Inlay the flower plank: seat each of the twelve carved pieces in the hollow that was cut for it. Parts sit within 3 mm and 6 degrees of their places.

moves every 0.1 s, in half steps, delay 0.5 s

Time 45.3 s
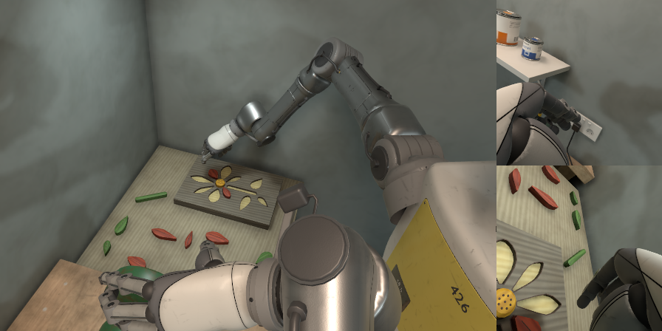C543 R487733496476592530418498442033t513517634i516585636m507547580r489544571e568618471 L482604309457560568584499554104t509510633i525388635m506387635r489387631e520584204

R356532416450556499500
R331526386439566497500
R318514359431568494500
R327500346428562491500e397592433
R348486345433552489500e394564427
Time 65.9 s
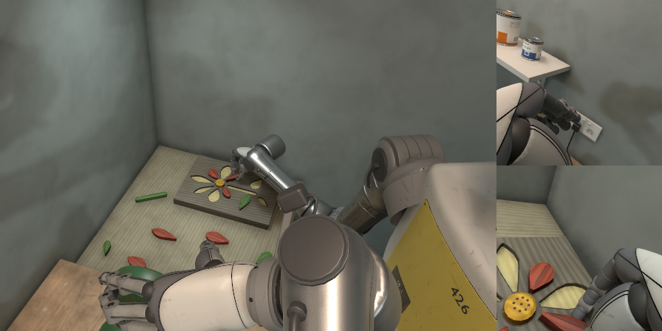C543 R509749493482598491454499589007t516534634i517565635m507549568r489546560e582709406 L482604309457560568584499554104t509510633i525388635m506387635r489387631e520584205

R501498498
hold
hold
hold
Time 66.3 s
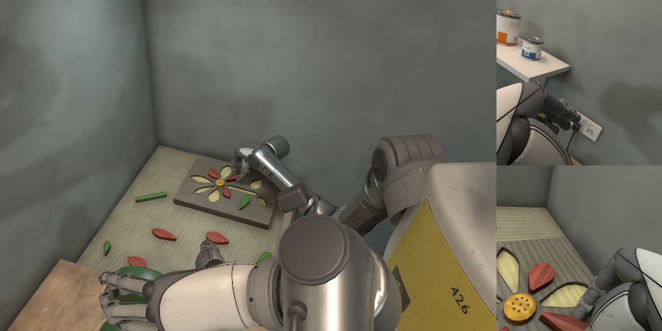C543 R509750494474596486454501589007t516534634i517565635m507549568r489546560e583709406 L482604309457560568584499554104t509510633i525388635m506387635r489387631e520584205

hold
R503500497
hold
hold
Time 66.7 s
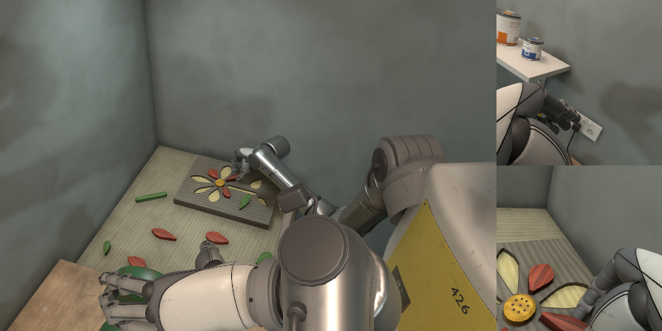C543 R509750494474596486454500589007t516534634i517565635m507549568r489546560e584709406 L482604309457560568584499554104t509510633i525388635m506387635r489387631e520584205

Rt502509498i501491498
R503498500499500502500t501504499i500496499
Rt500499500i500501500
hold
Ri500501500
Rt500499500i500501500
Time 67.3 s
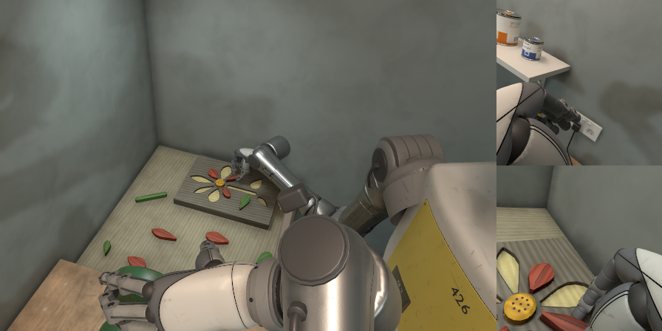C543 R509750494474596486454500589006t516534634i517565635m507549568r489546560e584709406 L482604309457560568584499554104t509510633i525388635m506387635r489387631e520584205

Rt500498500i500503500
R501494498t499493500i499508500m500500502r500499502
R501484498t498488500i499514499m500499505r500499506
R501470498t498487500i500514500m500497506r500497507
